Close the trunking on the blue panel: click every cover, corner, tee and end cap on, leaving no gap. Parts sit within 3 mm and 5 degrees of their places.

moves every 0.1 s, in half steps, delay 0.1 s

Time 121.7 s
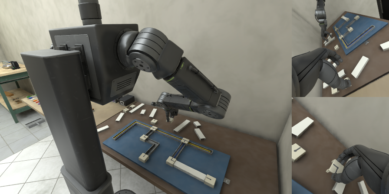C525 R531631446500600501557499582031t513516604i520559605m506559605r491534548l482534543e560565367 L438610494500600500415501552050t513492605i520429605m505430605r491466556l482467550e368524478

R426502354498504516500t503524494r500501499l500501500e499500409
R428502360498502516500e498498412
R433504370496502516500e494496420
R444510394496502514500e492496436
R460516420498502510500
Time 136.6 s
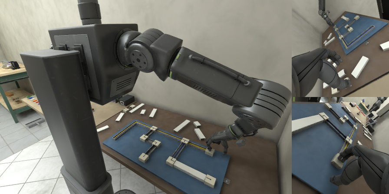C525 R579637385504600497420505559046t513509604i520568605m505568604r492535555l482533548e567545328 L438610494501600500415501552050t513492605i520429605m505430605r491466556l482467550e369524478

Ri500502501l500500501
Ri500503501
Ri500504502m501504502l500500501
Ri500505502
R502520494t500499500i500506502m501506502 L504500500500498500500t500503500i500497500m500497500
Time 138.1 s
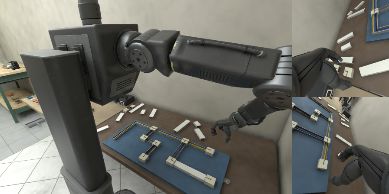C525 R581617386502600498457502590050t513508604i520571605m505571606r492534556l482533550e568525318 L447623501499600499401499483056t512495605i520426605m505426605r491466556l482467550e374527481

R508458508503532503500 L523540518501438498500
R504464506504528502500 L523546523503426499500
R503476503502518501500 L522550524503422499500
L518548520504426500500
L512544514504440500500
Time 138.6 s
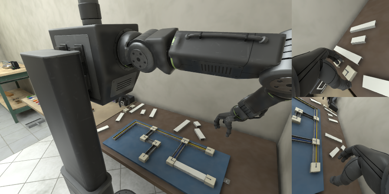C525 R583610388500600500476500597050t513508604i520571605m505571606r492534556l482533550e567517316 L452633505500600499419499441056t512495605i520426605m505426605r491466556l482467550e375542478

L506532507503456499500
L501518503503474499500
hold
hold
hold
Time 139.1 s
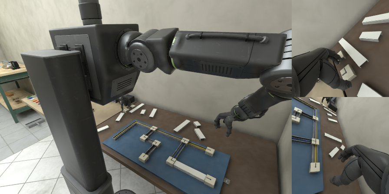C525 R583610388500600500476500597050t513508604i520571605m505571606r492534556l482533550e567517316 L454638507500600500437500422057t512495605i520426605m505426605r491466556l482467550e378551474

hold
hold
hold
R496500498
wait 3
R498498499 L498512499497500501500t500496500i500504500m500504500
L497524501t500495500i500505500m500505500
L497528501t500495500i500505500m500505500
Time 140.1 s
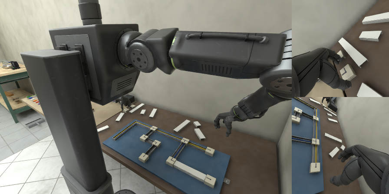C525 R583610388500600500476500597050t513508604i520571605m505571606r492534556l482533550e567517316 L454639507500600499437499422051t513493605i520429605m505428605r491466556l482467550e379552474

L496522500t500496500i500505500m500505500
L496512498t500496500i500505500m500505500
Lt500496500i500505500m500505500
Lt500496500i500505500m500505500
Lt500496500i500505500m500505500
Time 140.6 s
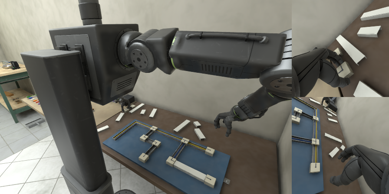C525 R583610388500600500476500597050t513508604i520571605m505571606r492534556l482533550e567517316 L453643507500600499437499422038t513487605i520436605m505436605r491466556l482467550e380554473

Lt500496500i500505500m500505500
Lt500496500i500505500m500505500
Lt500500499i500501500m500501500
Lt501491498i499504499m500504498r500500499l500500499
Lt501482496i499507498m500507497r500500497l501500498
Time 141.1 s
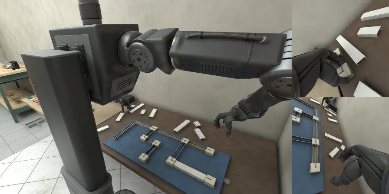C525 R583610388500600500476500597050t513508604i520571605m505571606r492534556l482533550e567517316 L453643507500600499437499422033t513486604i520440606m505440606r491466556l482467550e380554473

Lt502476494i499511497m500510496
Ll501500498
Li499511497m499511496r500500498l501500498
L499500502r500500498
Lr500500498l500500498
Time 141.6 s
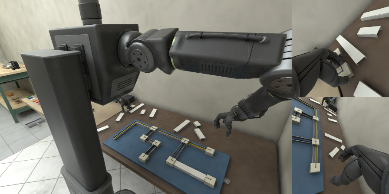C525 R583610388500600500476500597050t513508604i520571605m505571606r492534556l482533550e567517316 L453643507500600499437499422031t513484604i520441605m505440605r492466552l483467547e380554473

hold
L498498499m500510497r500500498l500500498
hold
hold
L498490499r500499498l500499499
L498480499
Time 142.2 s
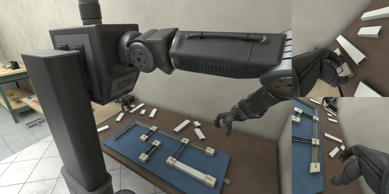C525 R583610388500600500476500597050t513508604i520571605m505571606r492534556l482533550e567517316 L453642507500600499437499422031t513484604i520441605m505440605r492466550l482467545e380554474

L498466499
L499458497500504500500
L504456495497518503500r500499499l500499499
L514460493493536506500
L528468490491556511500e524456540
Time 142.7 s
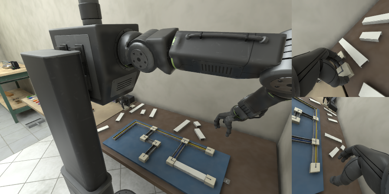C525 R583610388500600500476500597050t513508604i520571605m505571606r492534556l482533550e567517316 L454636507499600499435499424031t513484604i520441605m505440605r492465548l482466544e377550475

L539476484488570514500
L547482481489576517500
L550486478490578518500
L552490474494580515500
L549492471496580514500
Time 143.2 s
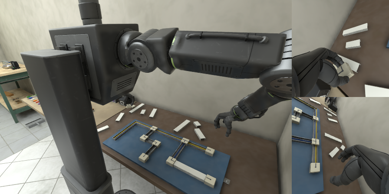C525 R583610388500600500476500597050t513508604i520571605m505571606r492534556l482533550e567517316 L462631503485599495406485468031t513484604i520441605m505440605r492465547l482465543e388541486

L545496465498580510500
L541496459500580506500
L534498454499582502500
L529498451499582497500
L522500448498582495500
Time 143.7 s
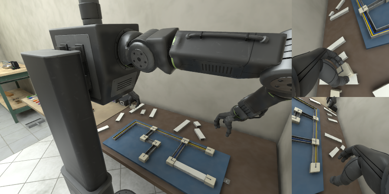C525 R583610388500600500476500597050t513508604i520571605m505571606r492534556l482533550e567517316 L472630496479598505406479526031t513484604i520441605m505440605r492465547l482465543e400542489

L516500446497580492500
L510502444497580492500
L507502442497580492500e532510502
L504502443496580494500
L502502442497580497500
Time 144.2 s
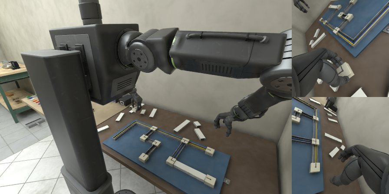C525 R583610388500600500476500597050t513508604i520571605m505571606r492534556l482533550e567517316 L475631484490599513436484575031t513484604i520441605m505440605r492465547l482465543e406544490

L500502442496582498500
L500502444496582500500
L498502443495582502500
L498504443495580507500
L498504443499580508500e571506497
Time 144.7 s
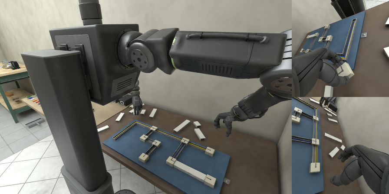C525 R583610388500600500476500597050t513508604i520571605m505571606r492534556l482533550e567517316 L476631472499599513490487599031t513484604i520441605m505440605r492465547l482465543e415547489

L500504444500580511500e578502496
L499504445502576512500e586488497
L500506448502572512500e592484493
L499508461502558510500e586480492
L497510471503546508500e567488489
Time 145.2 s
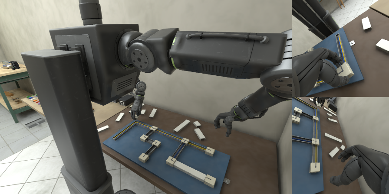C525 R583610388500600500476500597050t513508604i520571605m505571606r492534556l482533550e567517316 L476633462499599514541488590031t513484604i520441605m505440605r492465547l482465543e429546489

L498508484502526505500
L497504492
hold
hold
hold
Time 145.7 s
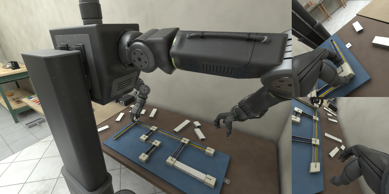C525 R583610388500600500476500597050t513508604i520571605m505571606r492534556l482533550e567517316 L477634458498599515559489580031t513484604i520441605m505440605r492465547l482465543e438545487

L496508500502500501500
L496516500501498503500
L496518500
L497514501
L496508505
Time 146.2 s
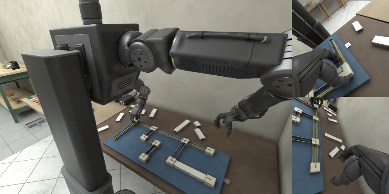C525 R583610388500600500476500597050t513508604i520571605m505571606r492534556l482533550e567517316 L476636458497599516559489580031t513484604i520441605m505440605r492465547l482465543e438546487

L495504511496500498500
L496504516486500496500
L496506516476500494500e490504502
L497510507476500496500e500502500
L497512501484500498500e508500497
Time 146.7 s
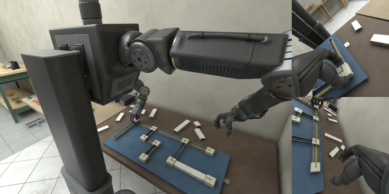C525 R583610388500600500476500597050t513508604i520571605m505571606r492534556l482533550e567517316 L476638460498600507558496581031t512483604i520440605m505440605r492465547l482465543e437547487

L499510497492500499500
hold
hold
hold
hold
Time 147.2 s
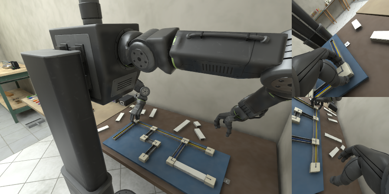C525 R583610388500600500476500597050t513508604i520571605m505571606r492534556l482533550e567517316 L476639460499600501558500581030t513484604i520441605m505440605r492465547l482465543e438548486

Lt500488498i499506499m500505499
L498504499t500501500i500501500m500501500
Li500499500m500499500
Lt500501500i500498500m500498500
L498502499t500501500i500497500m500497500
L498494499t500502500i500496501m500496501
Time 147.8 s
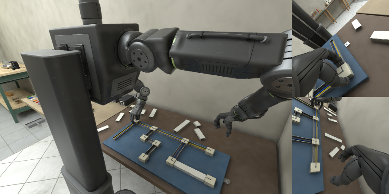C525 R583610388500600500476500597050t513508604i520571605m505571606r492534556l482533550e567517316 L476639460499600501558500581034t512487604i520440605m505440604r492465547l482465543e438548486

L496474498t500506500i500490501m500490501r500500501l500500501
L499456502501500498500t500505500i500489500m500490501r500501505l500502504
L514460523505500493500t500503500i500494500m500494500l500501503
L528482542509500489500m500499500r500501503
L527506539508500490500i500501500r500500502l501501503
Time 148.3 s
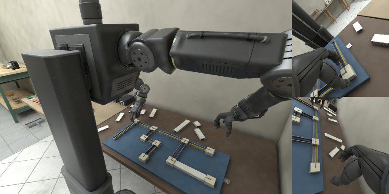C525 R583610388500600500476500597050t513508604i520571605m505571606r492534556l482533550e567517316 L477633461501600503558497581049t512492604i520430605m505430605r492466552l482466546e436544488

L517518522r500500502e516506494
L504526506e515510491
L497526501r500500502l500500502
L496526500
L496528500
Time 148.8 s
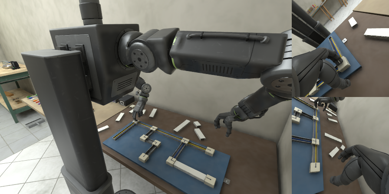C525 R583610388500600500476500597050t513508604i520571605m505571606r492534556l482533550e567517316 L481637466504600505558494581048t512492604i520431605m505431605r492466554l482467549e439545487

L497528501m500499501
L497526501503500497500
Li500498502
L498524504m500497502
Li500497502
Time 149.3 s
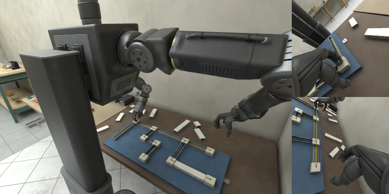C525 R583610388500600500476500597050t513508604i520571605m505571606r492534556l482533550e567517316 L480637465502600504558495581047t512492604i520432604m505432604r492466555l482467550e439546486

L497522503t500502500i500494501m500494502
L497504503t500504500i499491501m500491502
L497484503505496493500i499490501m500490502
L494476510508474492500i499490501m500490502
L490474518508450490500i500496500m500492501
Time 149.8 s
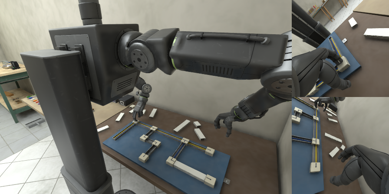C525 R583610388500600500476500597050t513508604i520571605m505571606r492534556l482533550e567517316 L481636466503600505557494582058t512495604i519424606m505425606r492466555l482467550e437545488

L487478527511428489500i501503499m500501499e429476525
L484486532511418489500m500504499e428476522
L487490536512414492500m500505499
L488492538511414494500i500501500
L488494538510416496500
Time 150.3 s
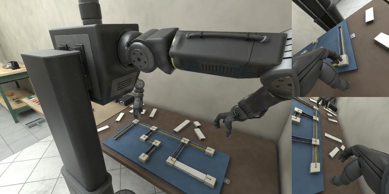C525 R583610388500600500476500597050t513508604i520571605m505571606r492534556l482533550e567517316 L479633473504599516507484598058t512496604i520425605m505425606r492466555l482467550e422540492

L488494538510414498500
L488496538507414499500e455486505
L489496537504414500500e459482505
L488498538503416499500e464484502
L488498538500414500500e465486501
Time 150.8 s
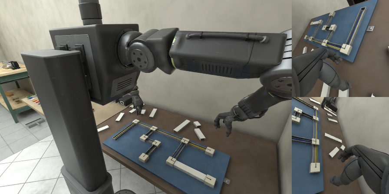C525 R583610388500600500476500597050t513508604i520571605m505571606r492534556l482533550e567517316 L476632481493598521448478582057t512496604i520426605m505426606r492466555l482467550e412537493

L489498541497414497500e468488500
L489498541495414496500
L488500540496414494500
L488500540496414494500
L486502540495414491500
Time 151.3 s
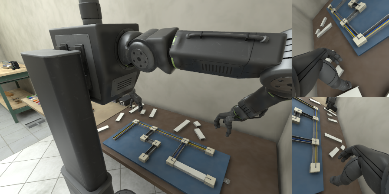C525 R583610388500600500476500597050t513508604i520571605m505571606r492534556l482533550e567517316 L474632490484598511408481536057t512496604i520426605m505426606r492466555l482467550e404535493

L488500538495414491500
L486502538496414490500
L486502540498414488500
L485504541500412489500
L485502541502412490500
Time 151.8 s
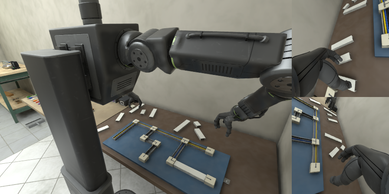C525 R583610388500600500476500597050t513508604i520571605m505571606r492534556l482533550e567517316 L472632497487599499403487481057t512496604i520426605m505426606r492466555l482467550e396540489

L485502541504412491500
L483504545506416490500
L477508571509438489500
L470514594512464488500e498510495
L472524594
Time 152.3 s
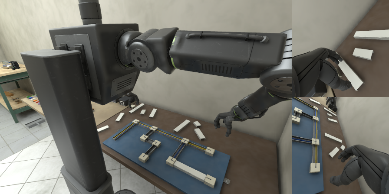C525 R583610388500600500476500597050t513508604i520571605m505571606r492534556l482533550e567517316 L469633509497600497432496427057t512496604i520426605m505426606r492466555l482467550e390549482

L476534572
L488528540
L493514517503500499500
hold
hold
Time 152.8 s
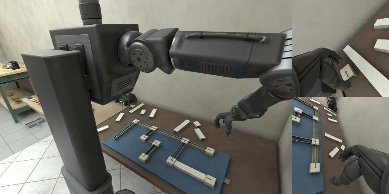C525 R583610388500600500476500597050t513508604i520571605m505571606r492534556l482533550e567517316 L465638521500600500434500424057t512496604i520426605m505426606r492466555l482467550e392550483

hold
L498512499500498500500t501497500i500503500m500503500
L497522501t501495500i500505500m500505500
L498526499t500495500i500505500
L498520499t500495500i500505500m500505500
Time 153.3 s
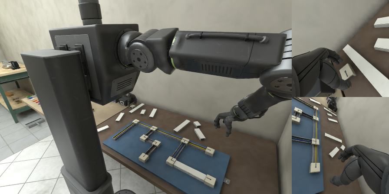C525 R583610388500600500476500597050t513508604i520571605m505571606r492534556l482533550e567517316 L465640521500600500435500424051t513493604i520429605m505429606r492466555l482467550e393552482

Lt500495500i500505500m500505500
L498504499t500495500i500505500m500505500
Lt500496500i500505500m500506500
Lt500496500i500505500m500506500
Lt500496500i500505500m500506500
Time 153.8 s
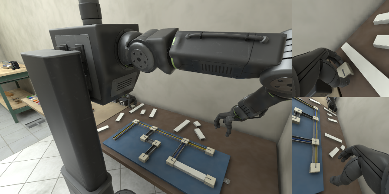C525 R583610388500600500476500597050t513508604i520571605m505571606r492534556l482533550e567517316 L465642521500600500435500424037t513486604i520436605m505437606r492466555l482467550e394553482

Lt500496500i500505500m500506500
Lt500501500i500505500m500501499
Lt500492499i500503499m500504498
L498500499498500499500t501483496i499506498m500507497r500500498l500500498
Lt502475494i499509498m500510497l501500498
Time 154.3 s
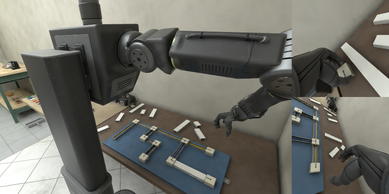C525 R583610388500600500476500597050t513508604i520571605m505571606r492534556l482533550e567517316 L465642521500600500435500424033t513487605i520441606m505440605r492466555l482467550e394553482

Li499510498r500500498
Lt502477494i499511497m499512496r500500498l501499498
L498498499r500500498
L498490499r500500498l500500498
L498480499
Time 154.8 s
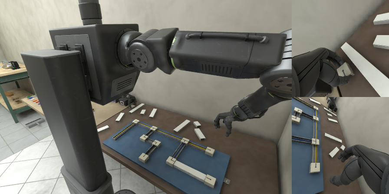C525 R583610388500600500476500597050t513508604i520571605m505571606r492534556l482533550e567517316 L465642521500600500435500424030t513484604i520441605m505441605r492466552l483467547e394553482

L498466499r500500498l500500498
L499456497500502500500
L496452483498518504500
L494456467495538507500r500500498l500499498
L488466445491558511500
